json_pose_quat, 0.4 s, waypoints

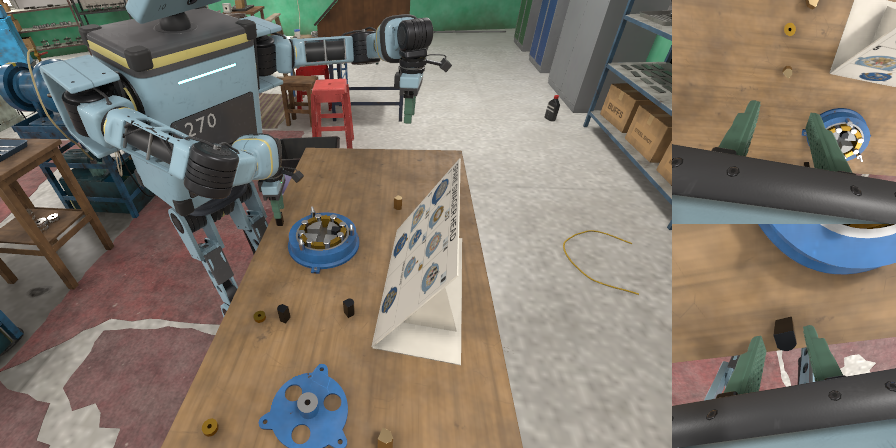R 185 71 57, 0 0 -100, 58 -82 0, 42. L 459 378 318, -1 0 -100, 38 -93 0, 50. Base. Camera 971 -531 745, -53 58 -62, 77 63 -6
{"right": {"position": [0.185, 0.071, 0.057], "rotation": [0.001, 0.953, 0.304, 0.001], "gripper": 0.042}, "left": {"position": [0.459, 0.378, 0.318], "rotation": [0.001, 0.981, 0.193, -0.003], "gripper": 0.050}, "base": [0.000, 0.000, 0.000]}

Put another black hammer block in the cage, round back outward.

{"right": {"position": [0.184, 0.070, 0.041], "rotation": [0.000, 0.953, 0.304, 0.001]}, "left": {"position": [0.460, 0.378, 0.318]}}
